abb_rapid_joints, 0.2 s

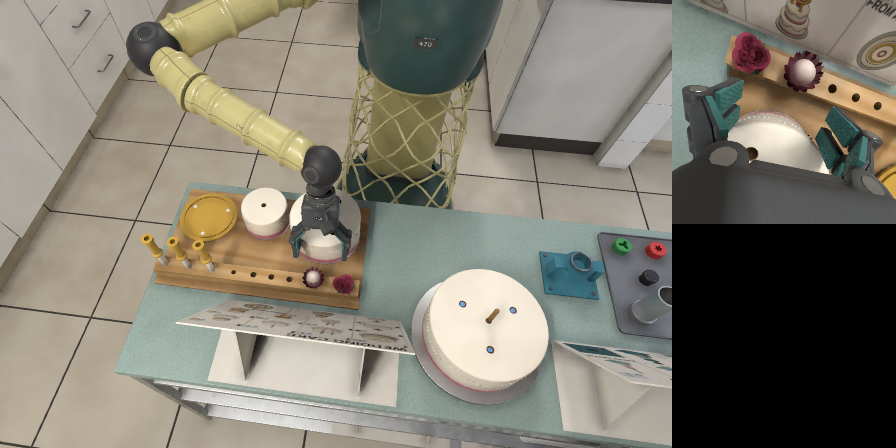R joints 81 52 85 119 -119 -73 66, 704 -177 95, 34 3 -94, 9 -100 0, 101. Torso joints 678. Camera 1182 -50 991, -53 -10 -84, -18 98 -1
MoveAbsJ [81.1,52.1,84.6,118.9,-119.2,-73.2,66.5], vmax, fine, tool0;
g_MoveTo 100.7;
Set_torso [677.7];

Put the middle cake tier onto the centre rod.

MoveAbsJ [81.2,53.4,83.9,121.8,-120.0,-73.6,68.2], vmax, fine, tool0;
g_MoveTo 100.2;
